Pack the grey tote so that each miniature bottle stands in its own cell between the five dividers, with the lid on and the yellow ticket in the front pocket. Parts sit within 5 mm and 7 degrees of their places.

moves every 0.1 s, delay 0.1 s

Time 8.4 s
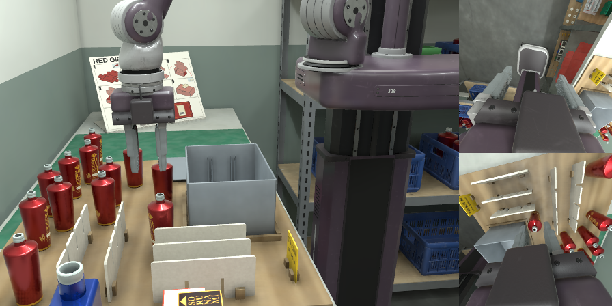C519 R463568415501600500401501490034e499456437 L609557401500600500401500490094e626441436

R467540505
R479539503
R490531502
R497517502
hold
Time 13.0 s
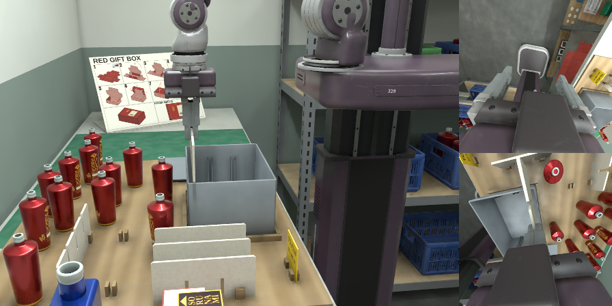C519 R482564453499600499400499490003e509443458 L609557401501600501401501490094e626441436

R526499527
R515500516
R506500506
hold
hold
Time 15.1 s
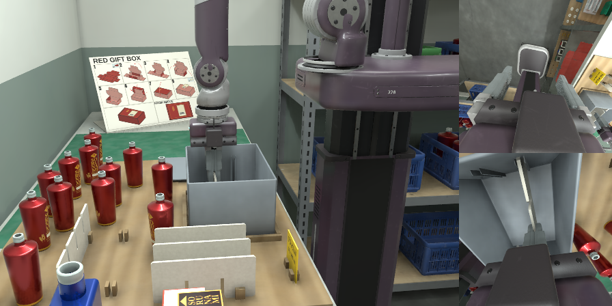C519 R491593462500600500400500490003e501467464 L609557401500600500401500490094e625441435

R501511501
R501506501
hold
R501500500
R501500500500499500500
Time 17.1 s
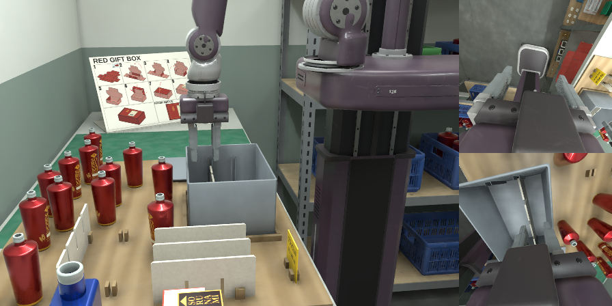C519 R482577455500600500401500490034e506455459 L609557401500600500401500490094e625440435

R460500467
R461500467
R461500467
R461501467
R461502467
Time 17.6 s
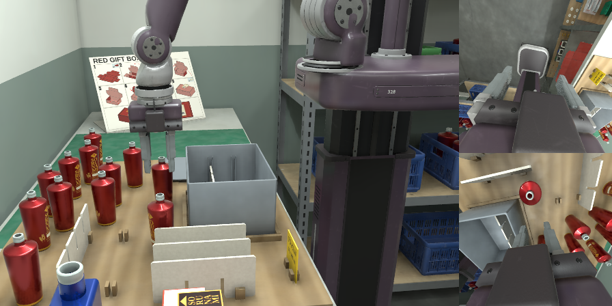C519 R461578438501600500401501490034e497463449 L609557401500600500401500490094e625440435

R460503467
R460504468
R461506467
R461509467
R468512473
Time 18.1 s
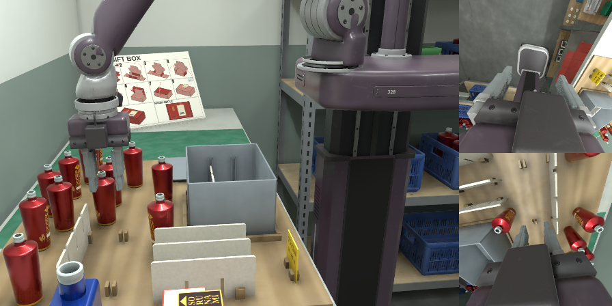C519 R440580420501600500401501490034e487479440 L609557401500600500401500490094e625440435

R477515481
R487512489
R495505496
hold
R501499501
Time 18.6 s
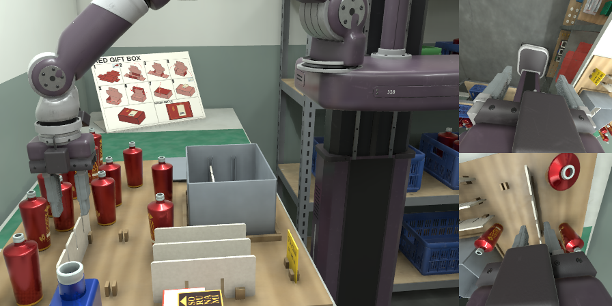C519 R431586413501600499401501489034e483488437 L609557401500600501401501490094e625440435

hold
hold
hold
hold
hold
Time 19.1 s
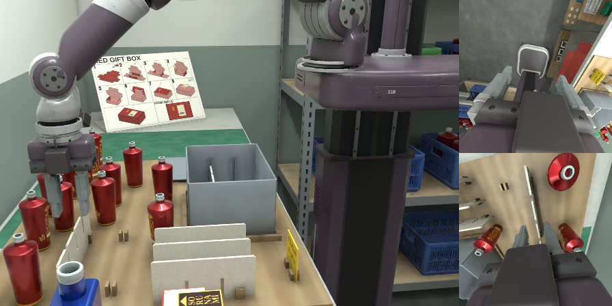C519 R431586413500600499401500489034e483488437 L609557401501600501401501490094e625440435

R501510501
R500521501
R500526501
R500525501
R501519501
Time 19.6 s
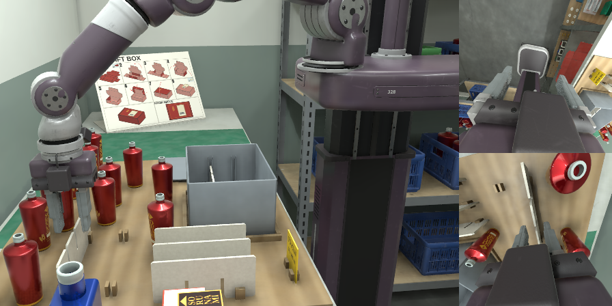C519 R431596413501600499401501489034e482497436 L609557401500600501401501490094e625440435

R501512501
R502505501
hold
hold
R500499501500501501466
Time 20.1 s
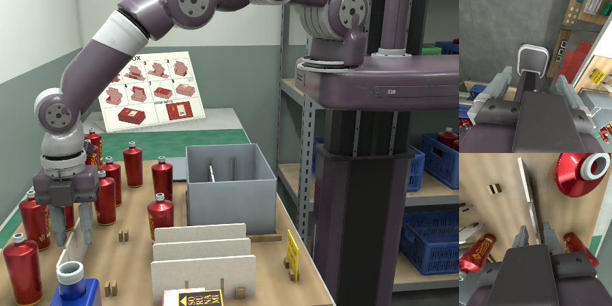C519 R431600413500600499401500489034e482500436 L609557401500600501401501490094e625440435

hold
R501498501500500500500
hold
hold
hold
R501496501
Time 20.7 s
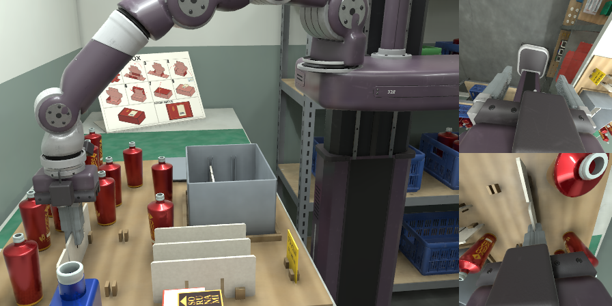C519 R431600413500600499400500490003e482500436 L609557401501600501401501490094e625440435

R501486501
R501475501
R502461501
R504452503
R511449509
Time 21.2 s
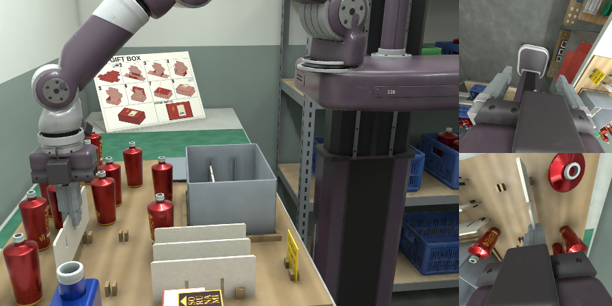C519 R432585413499600499401499490003e484487437 L609557401501600501401501490094e625440435

R521454515
R531463521
R538472526
R542480529
R543485530
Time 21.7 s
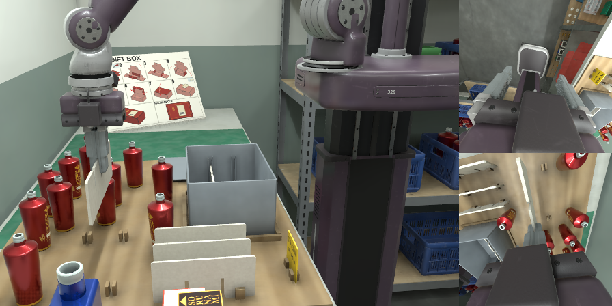C519 R447568424499600499401499490003e495463444 L609557401501600501401501490094e625440435

R544489531
R545492531
R545495532
R545497532
R545498531
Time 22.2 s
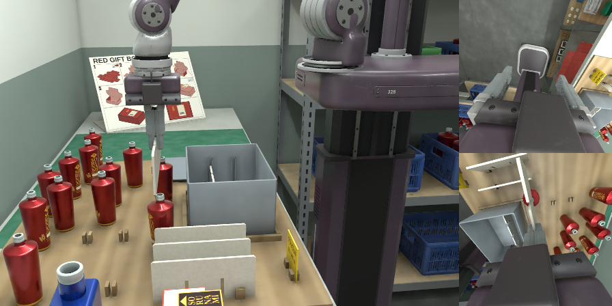C519 R467564438499600499400499490003e507452452 L609557401501600501401501490094e625440435

R546499531
R546499531
R545499531
R545499531e516487514 Le500500501
R544500530e509486513 Le500500502
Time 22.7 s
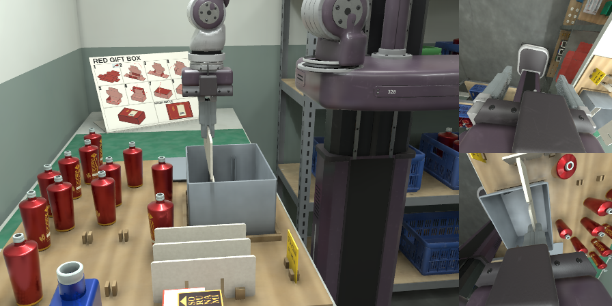C519 R493564456499600499400499490003e522443462 L609557401501600501401501490094e625441435

R536500525e506490511
R527500518e505493509 Le499499500
R516499510
hold
hold
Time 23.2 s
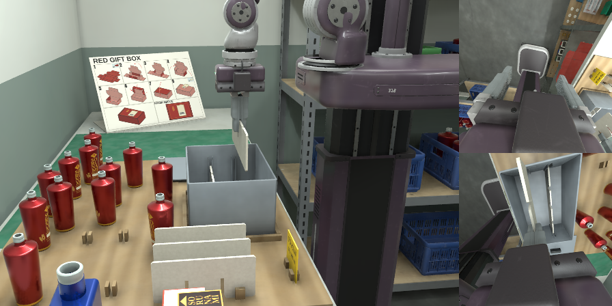C519 R504564464499600500400499490003e524440465 L609557401501600501401501490094e625441435

hold
hold
R502503501
R502508501
R501511501
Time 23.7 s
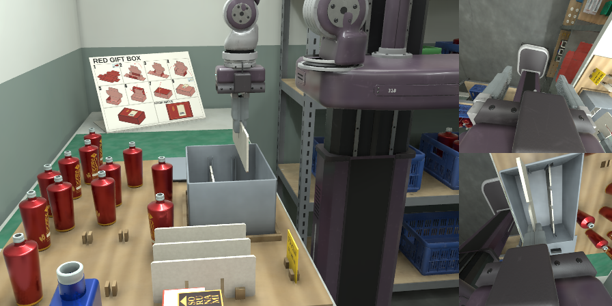C519 R505566464500600500400500490003e522441465 L609557401500600500401501490094e625441435

R501513500
R501519500
R501524500e489523500 Le500501500
R501528500e496528501 Le499500500
R501528500e500529501 Le499500499
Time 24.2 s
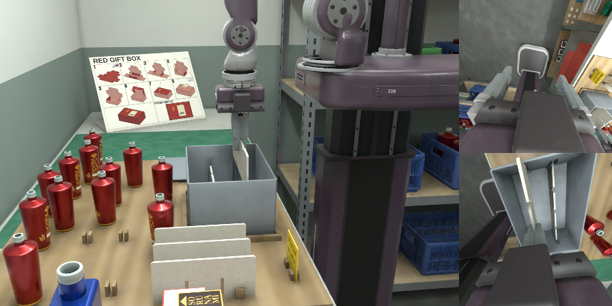C519 R504578464500600500400500490003e516451465 L609557401501600500401501490094e625441435

R502528501e500529501 Le499499499
R502528501e500529501 Le500499499
R501528500e501529501 Le499500499
R501527500e500527501 Le500500499
R501522501e501523501 Le499500500
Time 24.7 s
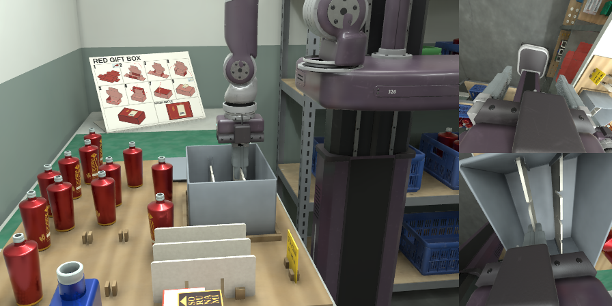C519 R505592464500600500400500490003e515464465 L609557401500600500401501490094e625440435

R501516501e502517501 Le499500500
R502510500e500511500
R502506500e500507500 Le501501500
Re500503501
R501500501e499501501
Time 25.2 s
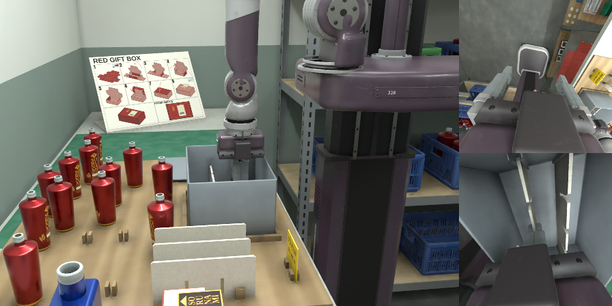C519 R505599464499600500400499490003e515473465 L609557401500600500401501490094e625440435

Re500501501
Re500501501
Re500501501
Re500501501
Re500501501
Re500501501
Re500501501
Re500501501
Re501501501
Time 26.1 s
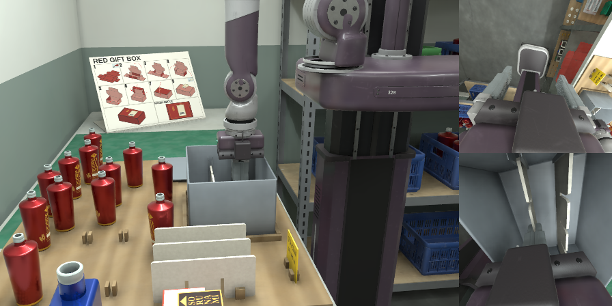C519 R505599464500600500400500490003e515473465 L609557401501600501401501490094e625440435

Re501501501
hold
hold
R501500500499500500515
hold
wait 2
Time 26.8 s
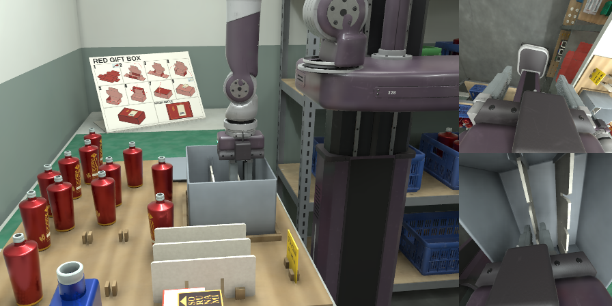C519 R505599464500600499400500490018e517473465 L609557401501600500401501490094e625440435

R500497500
R501486500500500500500e496487500 Le501500500
R500475499500501500500
R498468493500507500500
R495466487500513500514
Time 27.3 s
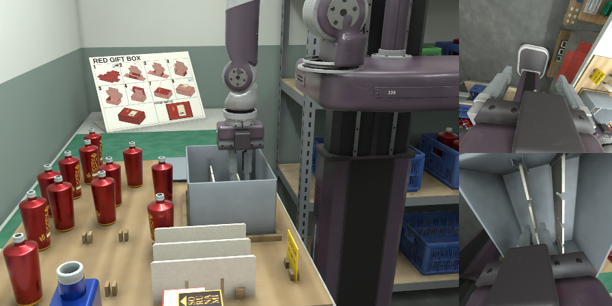C519 R504590462499600499400499494018e516464464 L609557401501600501401501490094e625440435

R494472482500517499500
R493481480500519499500
R493487480500519499500
R492490481499519500500
R493491480499519500500
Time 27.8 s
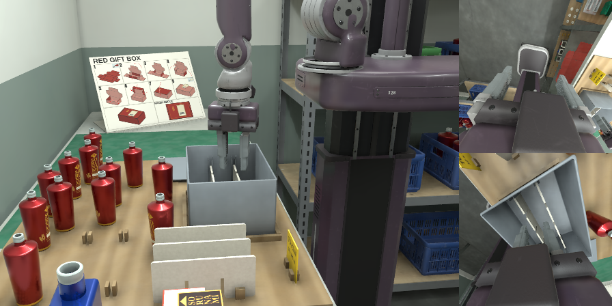C519 R500581452500600500404500527032e510454455 L609557401501600500401501490094e625440435

R493492480499519500500
R493494480499519500500
R492495481499519500500
R492496481500519500500
R492496481500518500500
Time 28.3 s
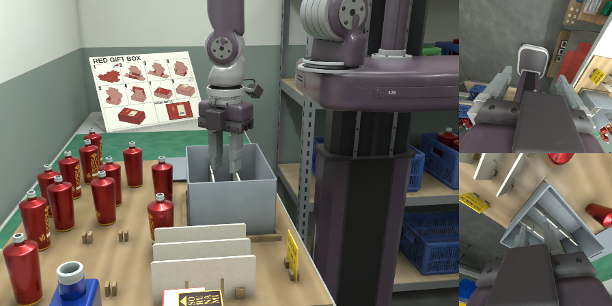C519 R497578443499600499417500556032e507452448 L609557401500600500401501490094e625440435

R492496480499518500500
R492497480499518500500
R494497483499516500500
R494498486499514500500
R495498487499513500500
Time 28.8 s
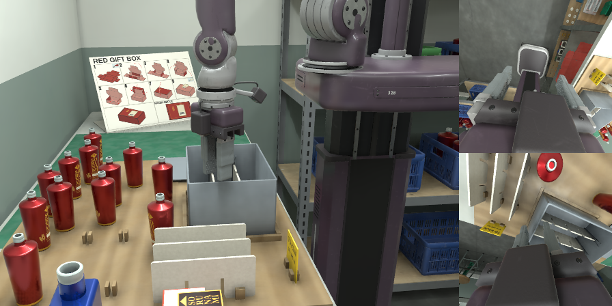C519 R493577432500600499441500581032e501451438 L609557401500600500401500490094e625440435

R494499486500514500500
R493499484500516500500e501502490 Le499500500
R491499481500518500500
R492500481501521500500
R491502480501521500500
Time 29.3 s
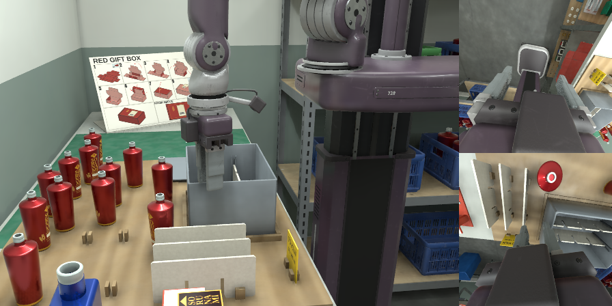C519 R489578424500600499463501593032e501452434 L609557401501600500401501490094e625441435

R494510482500519500500
R495516486499514500500
R497520490499510500500
R499514495
hold
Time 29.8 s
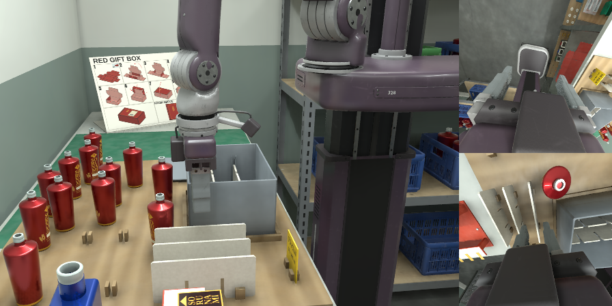C519 R487586416501600499489501599032e499459427 L609557401501600501401501490094e625440435

hold
R501498502500500501500
hold
hold
hold
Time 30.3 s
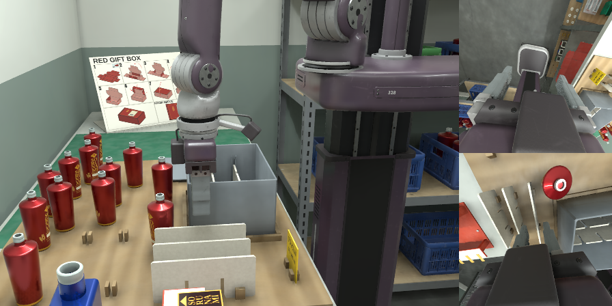C519 R486586416500600499489501599032e499460426 L609557401500600501401501490094e625440435

R501510501
R501521502
R501527502
R500525500
R501519500e496519498 Le500500499
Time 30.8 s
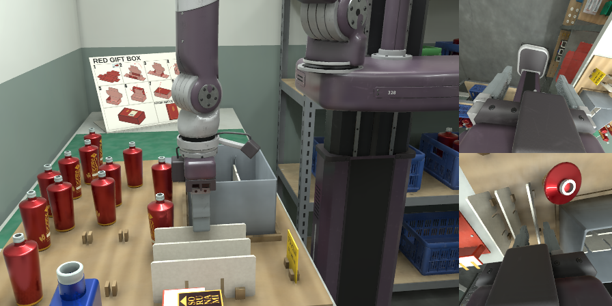C519 R486596416500600500489500599032e495470423 L609557401500600501401501490094e625440435

R502512501499501500500e500513501 Le500501500
R501504501e502507503 Le500501500
R501500501499500500500e501502503 Le500500499
Re500501502 Le499500498
R500499501499500500468
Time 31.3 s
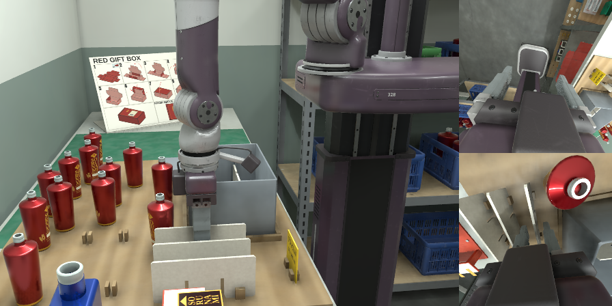C519 R486600416500600499490501600032e495473423 L609557401500600501401501490094e625440435

hold
hold
hold
hold
R501498500
R501496500
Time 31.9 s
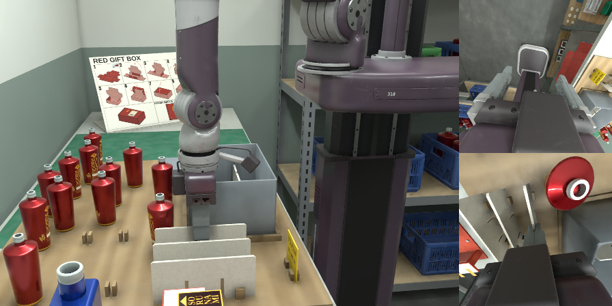C519 R486600416499600499490501600003e495473423 L609557401501600501401501490094e625440435

R500486500e499487500 Le500500499
R500473500e502476503
R500461501e511465510
R500451501500500500500e519458516
R502447505e523456521
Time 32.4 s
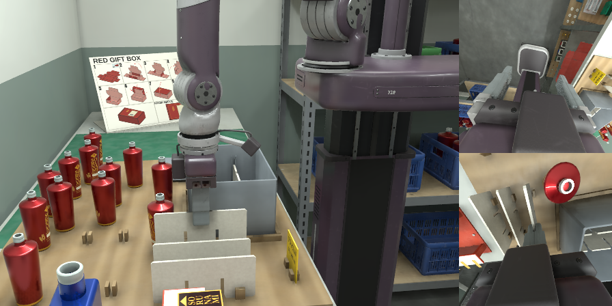C519 R486587416499600498490502599003e499459427 L609557401501600501401501490094e625440434

R503448511
R504457523
R506467536
R508480546
R510490552
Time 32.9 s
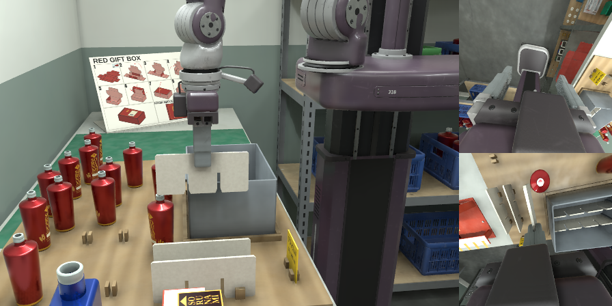C519 R488565427499600498490502599003e509442443 L609557401501600501401501490094e625440434

R510496554e504494533 Le501500500
R510499555e507497535 Le501500500
R511500554e507499535
R511499555e508499535 Le500501501
R511500554e508500534 Le500500500
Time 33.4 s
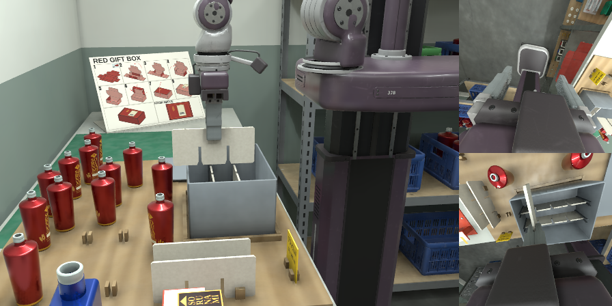C519 R492564452499600498490502599003e511440458 L609557401500600501401501490094e625440435

R511500553
R509500544
R507500534
R505500519
hold
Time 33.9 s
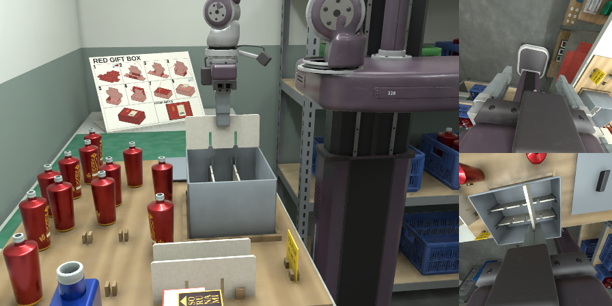C519 R496564476499600498490501599003e515440474 L609557401501600501401501490094e625440435

hold
hold
hold
hold
R501503501
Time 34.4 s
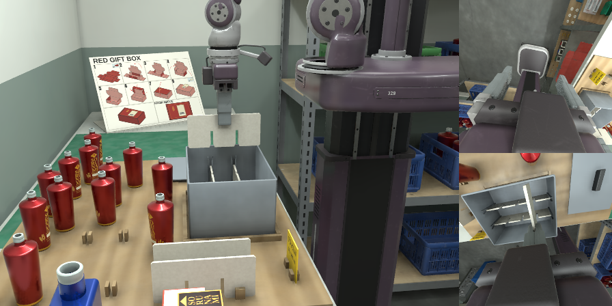C519 R496564477500600499490501599003e515439474 L609557401501600500401501490094e625440435

R501508501
R501511500
R501513500
R501518500
R501524500
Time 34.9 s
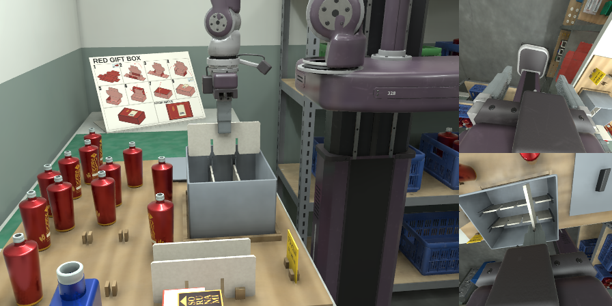C519 R496570477500600499490501600003e510443475 L609557401501600500401501490094e625440435

R501528500
R501528500
R502528500
R502528500
R501528500
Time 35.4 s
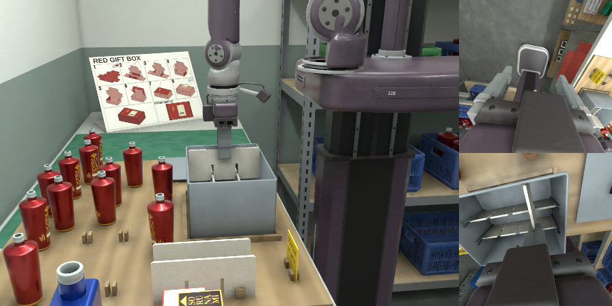C519 R496587477500600499490501599003e507461476 L609557401500600500401501490094e625440435

R501526500
R501521500
R501516500
R501510500
R501506501
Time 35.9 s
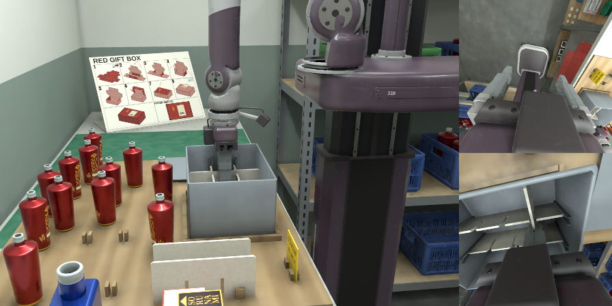C519 R496598477500600499490501600003e507471476 L609557401500600500401501490094e625440435

hold
hold
hold
R501500500
hold
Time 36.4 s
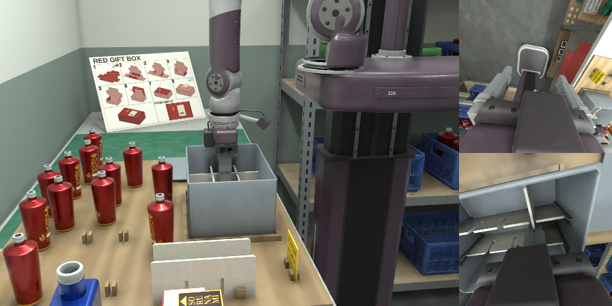C519 R496599477500600499490501600003e507473476 L609557401501600500401501490094e625440435

hold
R501499500
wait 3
R501499501500500500515
hold
hold
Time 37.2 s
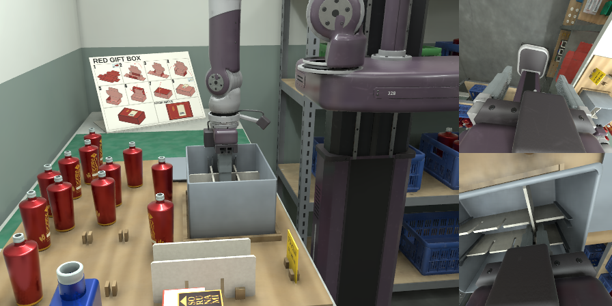C519 R496599477500600499490500600018e507472476 L609557401500600500401501490094e625440435

hold
R501495500
R501486499
R500475495
R499466484
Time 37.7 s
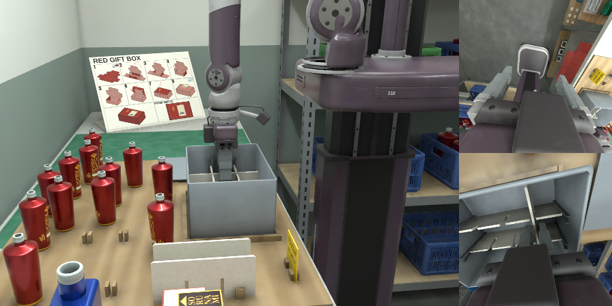C519 R496593476499600500490500599018e507467475 L609557401501600500401501490094e625440435

R497464472500500500514
R496471461
R495480454
R494485450
R494488448
